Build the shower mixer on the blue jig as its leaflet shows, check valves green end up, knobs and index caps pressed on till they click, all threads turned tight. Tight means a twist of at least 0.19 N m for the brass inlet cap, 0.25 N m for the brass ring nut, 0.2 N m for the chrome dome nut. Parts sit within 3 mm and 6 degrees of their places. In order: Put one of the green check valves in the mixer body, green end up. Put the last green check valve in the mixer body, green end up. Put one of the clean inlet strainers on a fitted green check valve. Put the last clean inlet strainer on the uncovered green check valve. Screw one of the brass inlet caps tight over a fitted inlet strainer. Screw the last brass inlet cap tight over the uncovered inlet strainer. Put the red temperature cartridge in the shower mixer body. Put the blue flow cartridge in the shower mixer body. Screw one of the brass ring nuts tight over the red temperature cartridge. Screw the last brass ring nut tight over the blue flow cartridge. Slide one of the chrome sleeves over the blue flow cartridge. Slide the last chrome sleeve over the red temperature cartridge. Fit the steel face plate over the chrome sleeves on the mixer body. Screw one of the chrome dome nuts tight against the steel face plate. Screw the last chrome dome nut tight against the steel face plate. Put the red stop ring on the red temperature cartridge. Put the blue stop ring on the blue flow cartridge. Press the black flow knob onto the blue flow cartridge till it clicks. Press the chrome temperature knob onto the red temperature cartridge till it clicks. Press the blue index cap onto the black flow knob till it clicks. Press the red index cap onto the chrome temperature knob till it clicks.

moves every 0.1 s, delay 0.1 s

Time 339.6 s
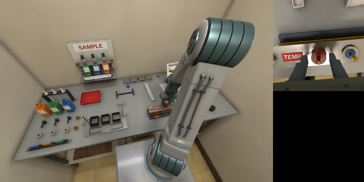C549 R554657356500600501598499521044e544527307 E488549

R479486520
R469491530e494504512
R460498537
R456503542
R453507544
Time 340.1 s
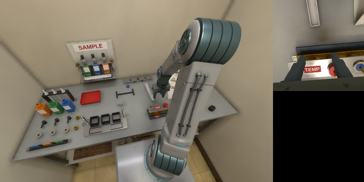C549 R539652370500600501598499521055e540528310 E488549

R453509543
R454511543
R454513543
R454515543
R455517542
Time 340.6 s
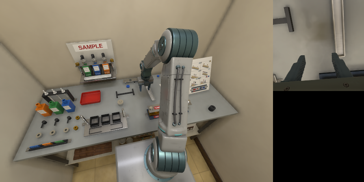C549 R515658393500600500598499521055e532538328 E488549

R455518542
R456519542
R456521541
R458523539
R464523534
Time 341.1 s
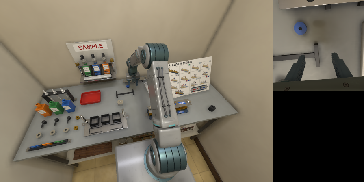C549 R491668415500600500598500521055e519557346 E488549

R472522527
R483518518
R491513509
R497507504
hold
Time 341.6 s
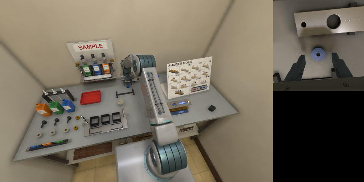C549 R480677425500600500598500521055e510574355 E488549

hold
hold
R501506500
R501512500
R501513500
R500509499
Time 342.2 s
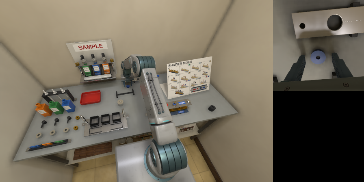C549 R480681425500600501598500521055e510576355 E488549

R500505499
hold
hold
R500499500500500500460
R500499500500500500460
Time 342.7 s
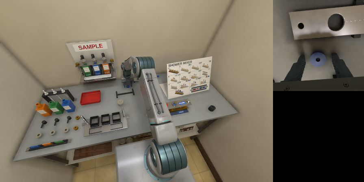C549 R481683425500600501598500521054e509577356 E488549

R500500500500500500460
R500500500
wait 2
R500494500
R502487499
R509479494
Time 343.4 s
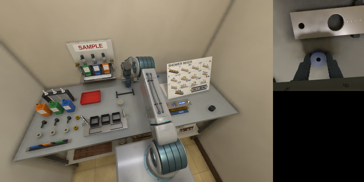C549 R480681425500600501598500521032e509577356 E488549

R518475487
R530472478
R541472470
R549474465
R551477463
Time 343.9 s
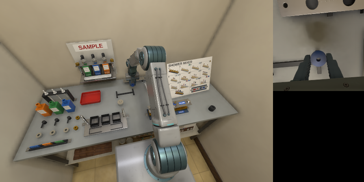C549 R495668415500600501598500521032e517560348 E488549

R552481462499500500500e533465472
R553482462
R554484462
R554485462
R553487461
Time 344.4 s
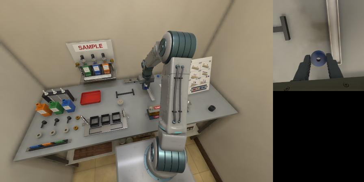C549 R522658395500600501598500521032e533542333 E488549

R554488461
R554489461
R554489462
R554491462
R553492462
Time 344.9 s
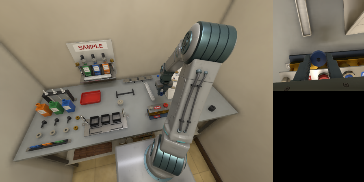C549 R550652375500600501598500521032e544531315 E488549

R547495466
R539498472
R527501481
R516502488
R506502495
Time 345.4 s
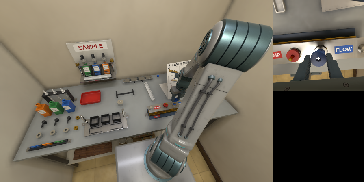C549 R571651360500600501598500521032e551527304 E488549

hold
R500500500
hold
R500501500
R500504500
R500507500
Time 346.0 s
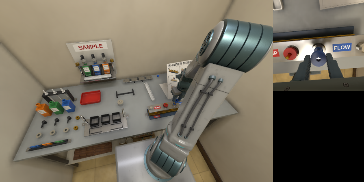C549 R572651359500600501598500521032e551527304 E488549

R500510500
R500512500
R500513500
R500512500
R500510500
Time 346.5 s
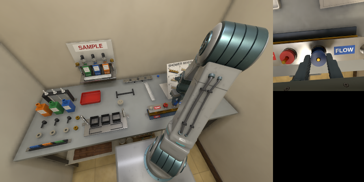C549 R572657359500600500598500521032e553529308 E488549

R500508500
R500505500
hold
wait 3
R499500500
hold
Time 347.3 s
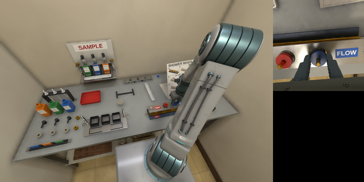C549 R572660359500600501598500521032e554531310 E488549

hold
hold
R500500500500500500512
hold
hold
hold
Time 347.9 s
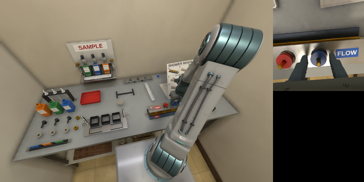C549 R571660359500600501598499521044e554531310 E488549

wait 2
R500495500
R501489500
R505482500
R511479500500500500518
R522480501
R533485500
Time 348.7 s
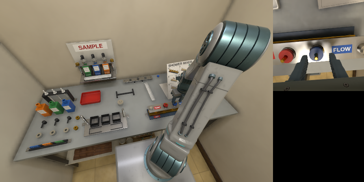C549 R574654359501600501598499521046e553528306 E488549

R547491501
R556498502
R560504502
R561509501
R561512501
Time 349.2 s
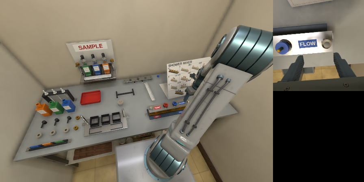C549 R598650360500600500598500521062e562532306 E488549

R560515501
R559518502e539527507
R559520501
R558522501
R554524502
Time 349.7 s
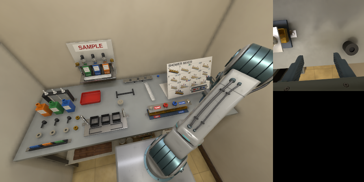C549 R629658361500600500598500521062e582545311 E488549

R545525502
R535523501
R521518501
R510513501
R503507500
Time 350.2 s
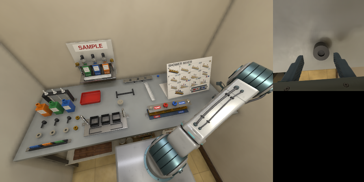C549 R650670361500600500598500521062e596561314 E488549

hold
hold
hold
R500507501
R501514501
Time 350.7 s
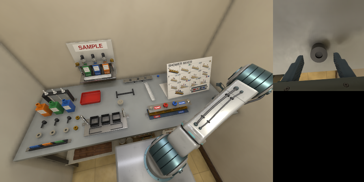C549 R651672361501600500598499521062e597562314 E488549

R500519501
R500518500
R499515500
R500511500
R500506500
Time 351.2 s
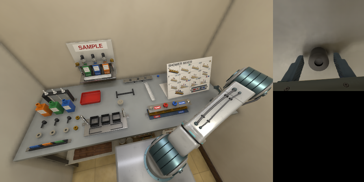C549 R652680361500600500598499521062e599567316 E488549

hold
hold
R500500500500500500460
R500500500500500500460
R500500500500500500460
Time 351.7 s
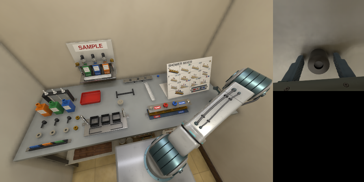C549 R652681361501600500598499521047e600567317 E488549

R500500500500500500490
R500500500500500500490
R500500500500500500490
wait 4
R500493500
R498485500
R493474500
R485466500
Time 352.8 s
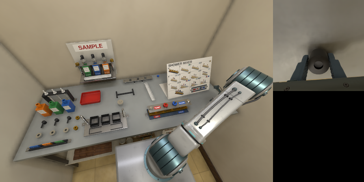C549 R651677361501600500598499521040e599566316 E488549

R471461500
R457461499
R447466499
R441471498
R437476499
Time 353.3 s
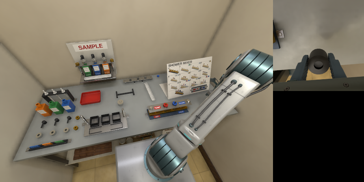C549 R632659361501600501598499521040e585548312 E488549

R435480499
R434484499
R433487498
R433490499
R435493499
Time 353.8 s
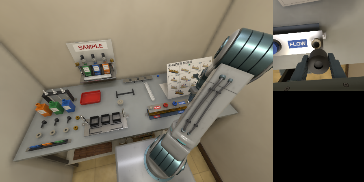C549 R597650360501600501598499521040e564533306 E488549

R442496499
R451499498
R467503499
R481505500
R492503500
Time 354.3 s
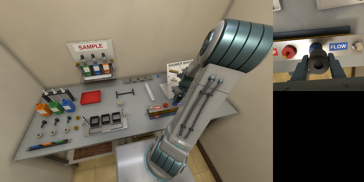C549 R573650360501600500598499521040e551527303 E488549

hold
hold
hold
R501504500
R500507500
R500511500
